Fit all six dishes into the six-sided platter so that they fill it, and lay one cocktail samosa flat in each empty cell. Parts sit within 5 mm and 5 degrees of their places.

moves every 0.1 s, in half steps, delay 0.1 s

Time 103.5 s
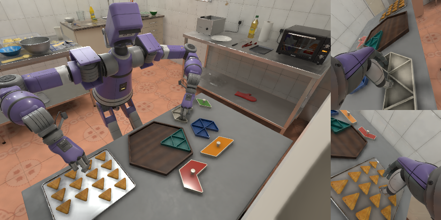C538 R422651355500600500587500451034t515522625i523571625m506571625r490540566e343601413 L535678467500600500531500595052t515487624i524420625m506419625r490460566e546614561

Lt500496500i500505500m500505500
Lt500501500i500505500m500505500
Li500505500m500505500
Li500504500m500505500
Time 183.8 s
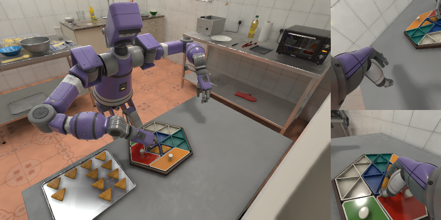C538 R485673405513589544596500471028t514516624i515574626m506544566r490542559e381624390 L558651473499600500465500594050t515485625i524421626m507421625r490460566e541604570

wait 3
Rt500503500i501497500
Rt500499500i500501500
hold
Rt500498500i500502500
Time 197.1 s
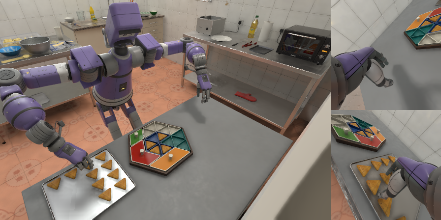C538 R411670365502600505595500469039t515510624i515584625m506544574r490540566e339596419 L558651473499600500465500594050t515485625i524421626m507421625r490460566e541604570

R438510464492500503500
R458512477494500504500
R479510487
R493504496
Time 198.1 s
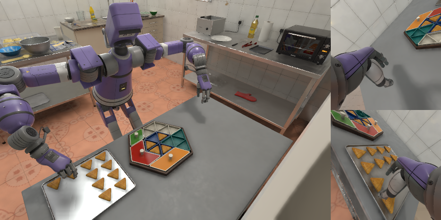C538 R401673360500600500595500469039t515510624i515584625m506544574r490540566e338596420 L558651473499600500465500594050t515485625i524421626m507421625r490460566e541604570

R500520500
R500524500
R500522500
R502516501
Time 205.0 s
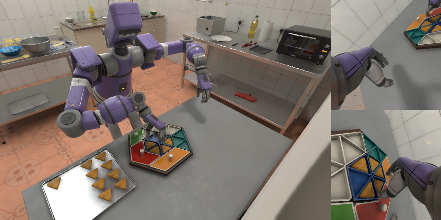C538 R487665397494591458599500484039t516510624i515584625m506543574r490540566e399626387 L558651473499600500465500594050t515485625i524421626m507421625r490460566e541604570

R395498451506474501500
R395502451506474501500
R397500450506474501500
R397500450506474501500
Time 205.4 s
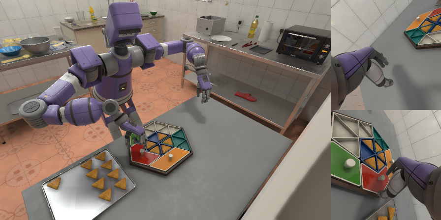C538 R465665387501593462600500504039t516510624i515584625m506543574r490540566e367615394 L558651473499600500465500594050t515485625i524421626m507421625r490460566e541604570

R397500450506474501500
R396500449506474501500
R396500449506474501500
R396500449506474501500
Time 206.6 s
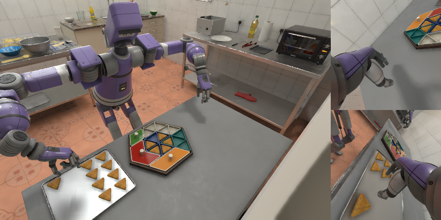C538 R399665356515597479582499557039t516510624i515584625m506543574r490540566e343601413 L558651473499600500465500594050t515485625i524421626m507421625r490460566e541604570

R434512467503480504500
R457516478503488504500
R479514489500494504500
hold
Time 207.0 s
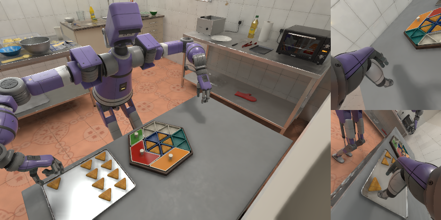C538 R389668351516597482576499565039t516510624i515584625m506543574r490540566e347603409 L558651473499600500465500594050t515485625i524421626m507421625r490460566e541604570

R500502500501498503500
hold
R500500500500500500500
hold
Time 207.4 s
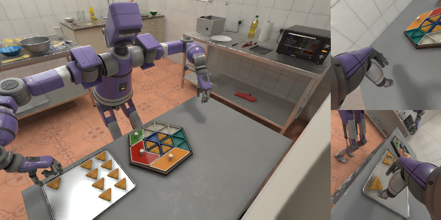C538 R389668351515597482576500565039t516510624i515584625m506543574r490540566e347604408 L558651473499600500465500594050t515485625i524421626m507421625r490460566e541604570

hold
hold
R496510504
R491520509
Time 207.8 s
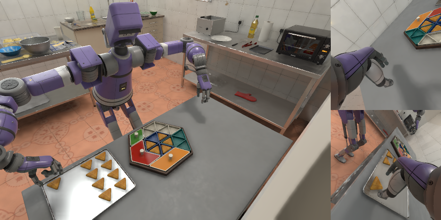C538 R388669352515597482576500565039t516510624i515584625m506543574r490540566e347603409 L558651473499600500465500594050t515485625i524421626m507421625r490460566e541604570

R489532512500498500500
R489540512
R494538508
R496528503
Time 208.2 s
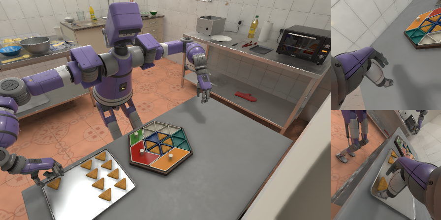C538 R386677354515597483575500566039t516510624i515584625m506543574r490540566e347604409 L558651473499600500465500594050t515485625i524421626m507421625r490460566e541604570

R500514500
Rt499499500
hold
Rt499501500i500496500
Rt500504500i500494500
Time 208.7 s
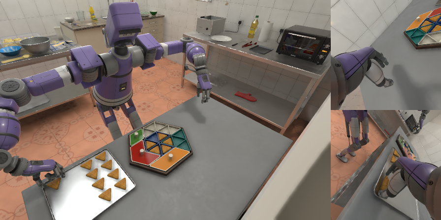C538 R386678354515597482575500566037t515511624i515584625m506543574r490540566e347604409 L558651473499600500465500594050t515485625i524421626m507421625r490460566e541604570

Rt500504500
Rt500504500i500495500
Rt501501500i501498500
Rt501505500i501495500m500500497r500500498
Rr500500497
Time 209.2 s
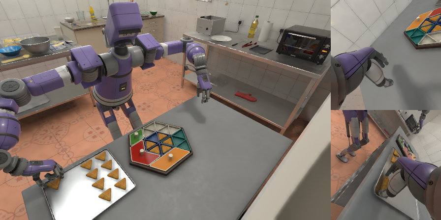C538 R386678354515597482575500566033t515513624i515578625m506543573r490540565e347604409 L558651473499600500465500594050t515485625i524421626m507421625r490460566e541604570

Rt500507500i500494500m500500497
R500500500m500500497r500500497
R502490501m500500497r500500497
R507476504t501506499i501494499m500500497
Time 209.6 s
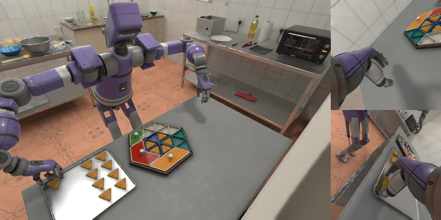C538 R386677354515597483575500566031t515515625i515577625m506544569r490540561e347604409 L558651473499600500465500594050t515485625i524421626m507421625r490460566e541604570

R523460512502500501500m500500497r500501498
R544450524504500504500
R563456539506500505500
R578470546508500506500
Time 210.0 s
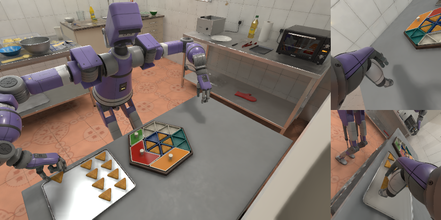C538 R395668359513598485575500566030t515515624i515576625m506544566r490541559e345602411 L558651473499600500465500594050t515485625i524421626m507421625r490460566e541604570

R587482550510498507500
R589492554510498507500
R591498555510500507500t500506500i500495500m500501500
R589498554510500507500
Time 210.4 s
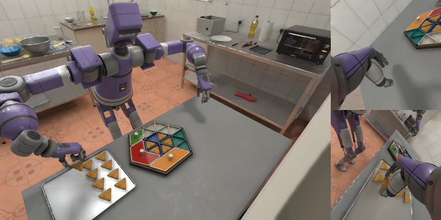C538 R413666371507599492575501567029t515516624i515576625m506544566r490541559e347603409 L558651473499600500465500594050t515485625i524421626m507421625r490460566e541604570

R593500556510498507500
R594500554510500507500
R591500555510500507500
R589498554510500507500e551520461
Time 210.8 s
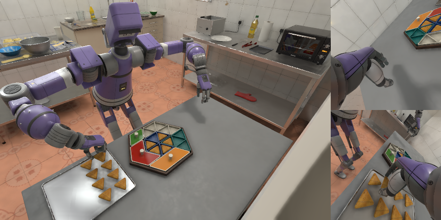C538 R433666383500600499574501567028t515517624i515576625m506544566r490541559e355608401 L558651473500600500465500594050t515485625i524421626m507421625r490460566e541604570

R589500554510500507500
R594500554508498506500
R590500552508498506500t500506499i501493499
R589500554510500507500
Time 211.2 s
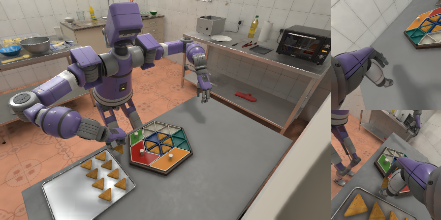C538 R453666395495600505573500568028t515517624i515575625m506544566r490541559e370613393 L558651473500600500465500594050t515485625i524421626m507421625r490460566e541604570

R589500554510500507500e583516468
R589500554508500506500
R590500552508500506500
R591500555510500507500
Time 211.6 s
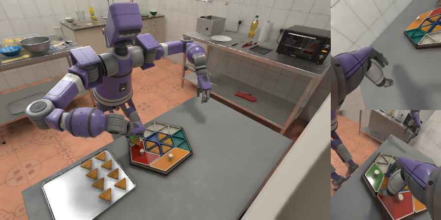C538 R472666407488599512573500568027t515517624i515575625m506544566r490541559e389617387 L558651473500600500465500594050t515485625i524421626m507421625r490460566e541604570

R583500549508500506500
R572504543506500505500e581506496
R545510527
R520518514502500501500
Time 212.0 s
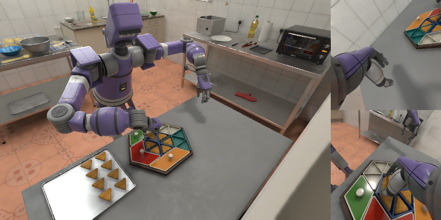C538 R487667416484597517573501568027t515518624i515574625m506544566r490541559e406619385 L558651473499600500465500594050t515485625i524421626m507421625r490460566e541604570

R503522504
R500522500
R500520500
R500518500
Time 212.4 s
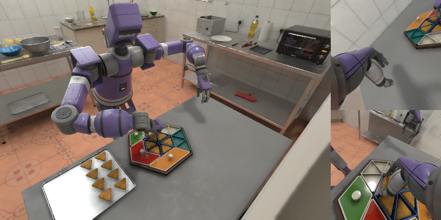C538 R487672417484597517573500568027t515518624i515574625m506544566r490541559e406621386 L558651473499600500465500594050t515485625i524421626m507421625r490460566e541604570

hold
hold
hold
hold
hold
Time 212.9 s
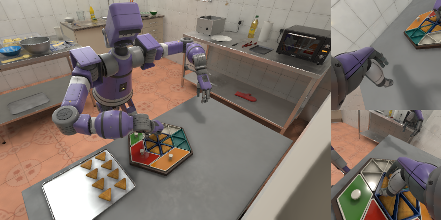C538 R487673417484597517573500568027t515518624i515574625m506544566r490541559e406622386 L558651473499600500465500594050t515485625i524421626m507421625r490460566e541604570

Rt500503500i500497500
Rt501500500i500499500
Rt500499500i500501500
Rt500498500i500502500
Rt500498500i500502500
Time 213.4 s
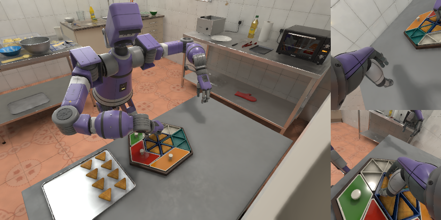C538 R487673417484597517573500568030t515516624i515576625m506544566r490541559e406622386 L558651473499600500465500594050t515485625i524421626m507421625r490460566e541604570

Rt500497500i500503500
Rt500495500i500506500m500499503r500499503
Rm500499505r500499505
Rm500500506r500499505
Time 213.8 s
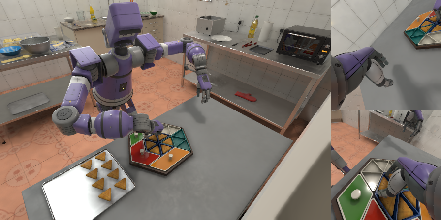C538 R487673417484597517573500568037t515511624i515582625m506543569r490540562e406622386 L558651473499600500465500594050t515485625i524421626m507421625r490460566e541604570

Rm500500504
R499494497i500501500m500500503r500500502
R496484494500502500500
R488474476500510500500
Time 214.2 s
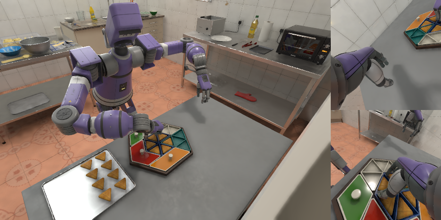C538 R487671416484597517574500568038t515510624i515583625m506543574r490540565e406621386 L558651473499600500465500594050t515485625i524421626m507421625r490460566e541604570

R474470449500520500500
R459472426500528500500
R452482413500532500500e431478503
R450490408500534500500e434482507
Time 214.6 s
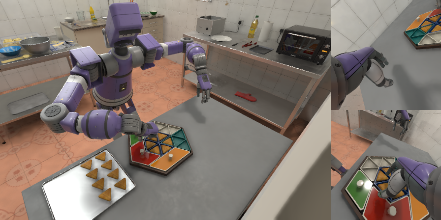C538 R479666402488597520585500553038t515510624i515583625m506543574r490540566e394617386 L558651473499600500465500594050t515485625i524421626m507421625r490460566e541604570

R449496402500536500500e435482510
R444500402500538500500
R445498400500538500500
R448500404500536500500
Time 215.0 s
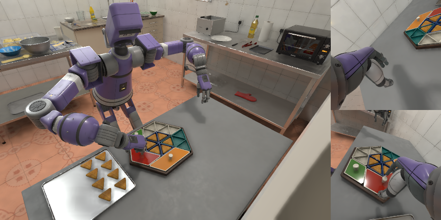C538 R468665381494597523596500527038t515510624i515583625m506543574r490540566e381614388 L558651473499600500465500594050t515485625i524421626m507421625r490460566e541604570

R449502402499536502500
R448502404499538502500
R446502403500538500500
R446502403500536500500
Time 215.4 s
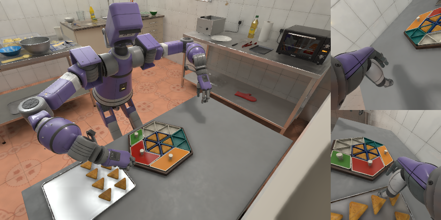C538 R457665360500597524600500499038t515510624i515583625m506543574r490540566e375614390 L558651473499600500465500594050t515485625i524421626m507421625r490460566e541604570

R448506404497536501500e493492501
R452514413497534501500
R457522420498532499500
R469528442500524500500
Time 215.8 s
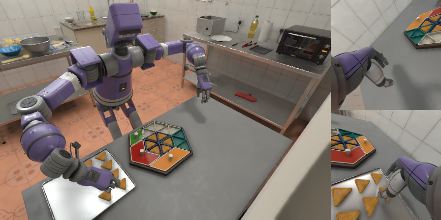C538 R447668341506597523597500474038t515510624i515583625m506543574r490540566e374614390 L558651473499600500465500594050t515485625i524421626m507421625r490460566e541604570

R483528467499512502500
R494520486499504502500
R499512497
hold
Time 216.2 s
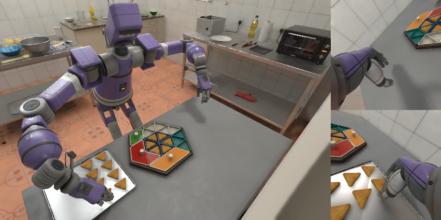C538 R444672336507597523595500469038t515510624i515583625m506543574r490540566e376616390 L558651473499600500465500594050t515485625i524421626m507421625r490460566e541604570

hold
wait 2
R500504500
R500510500
R500520500
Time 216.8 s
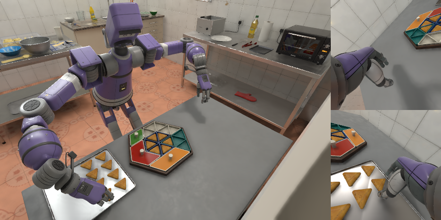C538 R444673336507597522595501469038t515510624i515583625m506543574r490540566e376616390 L558651473499600500465500594050t515485625i524421626m507421625r490460566e541604570

R500526500
R500524500
R500516500
hold
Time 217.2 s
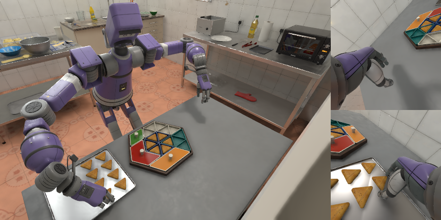C538 R444678336507597522595500469038t515510624i515583625m506543574r490540566e377618390 L558651473499600500465500594050t515485625i524421626m507421625r490460566e541604570

hold
Rt500503500i500497500
Rt500505500i500495500
Rt500505500i500495500
Rt500504500i500495500
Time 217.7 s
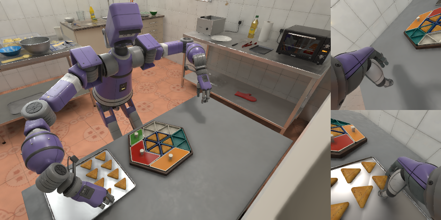C538 R444678336507597522595500469033t515513624i515579625m506543574r490540566e377618390 L558651473499600500465500594050t515485625i524421626m507421625r490460566e541604570

Rt500502500i500497500
Rt500505500i500495500m500500497r500500498
Rr500500497
Rt500507499i500494499m500500497
R500500500i500493499m500500497r500500497
R502488501m500500497r500500497
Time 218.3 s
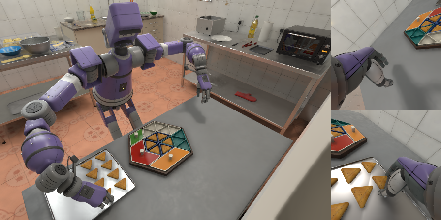C538 R444678336507597522595500469031t515514624i515578625m506544571r490540563e377618390 L558651473499600500465500594050t515485625i524421626m507421625r490460566e541604570

R504472506m500500497
R512452520497500501500r500501498
R522438536495500502500
R536442556492502503500e465466511
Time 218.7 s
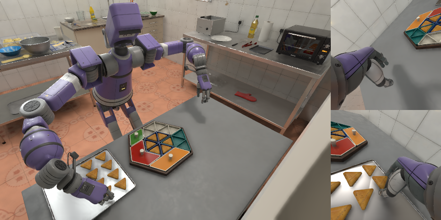C538 R446671339506598521595500469030t515515624i514577625m506544567r490541560e373614391 L558651473499600500465500594050t515485625i524421626m507421625r490460566e541604570

R549458576490502502500
R556474589489500504500
R559488592489500504500
R560494593487502503500
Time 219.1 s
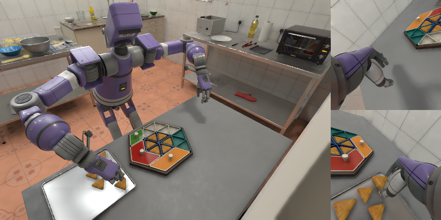C538 R457663355504599513595500468030t515516624i514576625m506544567r490541559e368610393 L558651473499600500465500594050t515485625i524421626m507421625r490460566e541604570

R560498593487502503500t500506500i501494500m500501499r499501500
R561500596489500504500
R560500593488500505500e543502481
R560500593488502505500e554504478
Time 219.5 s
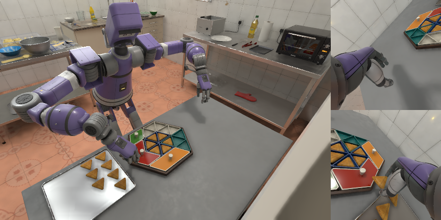C538 R469662375501600503594500467029t515516624i515575626m506545566r490542559e373611391 L558651473499600500465500594050t515485625i524421626m507421625r490460566e541604570

R562500594489502504500e570510477
R561502596489502504500e583514477
R561500596487502504500
R562498594487502504500
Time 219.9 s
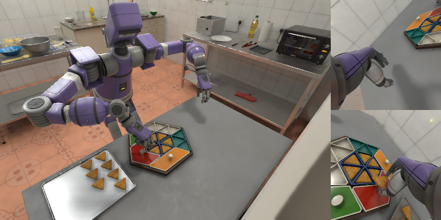C538 R482663395498600494594500466029t515516624i515575626m506545566r489542559e390613386 L558651473500600500465500594050t515485625i524421626m507421625r490460566e541604570

R560500593487502504500
R561502596488500505500e632512504
R559504592488500505500e633508516
R555512586489502504500e625514527
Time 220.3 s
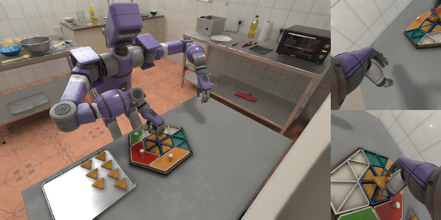C538 R496662415494599485594500465028t515517624i515575626m506545566r489542559e418616386 L558651473500600500465500594050t515485625i524421626m507421625r490460566e541604570

R547522571489502504500e603518532
R528526546e563516525
R512528520
R504526506t500507499i501493499
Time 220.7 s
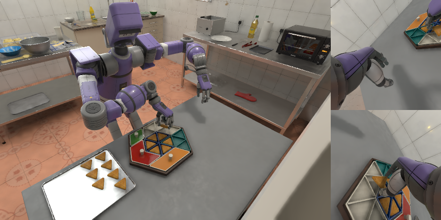C538 R504667428492597478593500464028t515517624i515575626m506545566r489542559e433620392 L558651473499600500465500594050t515485625i524421626m507421625r490460566e541604570

R500524500
R500520500
R500516500
R500510500
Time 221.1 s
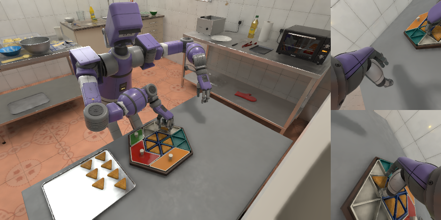C538 R504672428492597479593500464027t515517624i515574626m506545566r489542559e433623392 L558651473499600500465500594050t515485625i524421626m507421625r490460566e541604570

hold
hold
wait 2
Rt500503500i500497500
Rt500499500i500501500
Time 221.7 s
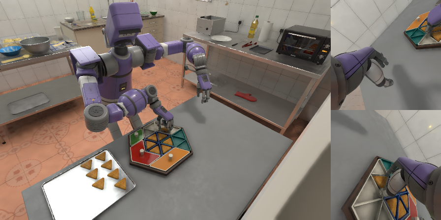C538 R504673428492597479593500464027t515518624i515574626m506545566r489542559e432623392 L558651473499600500465500594050t515485625i524421626m507421625r490460566e541604570

hold
Rt500498500i500502500
Rt500498500i500502500
Rt500497500i500503500
Rt500493500i500510500m500499503r500499503
Ri500511500m500499505r500499504
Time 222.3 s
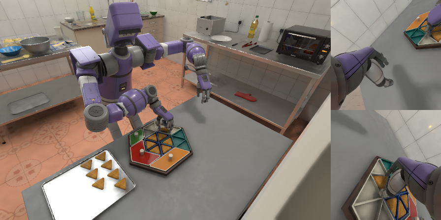C538 R504673428492597479593500464032t515514624i515577626m506545566r489542559e432623392 L558651473499600500465500594050t515485625i524421626m507421625r490460566e541604570

Rt500497500i500511499m500500506r500499505
Ri500509499m500500504
Ri500505499m500500503r501499502
Ri500498500r501499501
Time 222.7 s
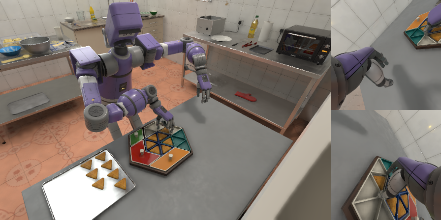C538 R504673428492597479593500464042t515509624i515589625m506544573r490541565e432623392 L558651473499600500465500594050t515485625i524421626m507421625r490460566e541604570

R498494499i500496501r500500501
R494482495500502500500
R483472480500508500500
R464470457503516499500i500499500e457476478
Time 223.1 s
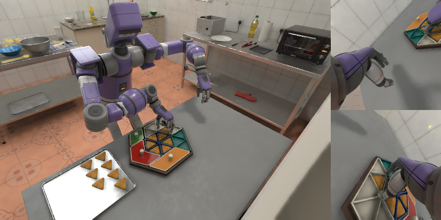C538 R503670427492597479593500463040t515509624i515585626m506544574r490540566e431621391 L558651473499600500465500594050t515485625i524421626m507421625r490460566e541604570

R447474440505522498500
R436482427505526498500
R430490422505528498500
R429496419506530496500
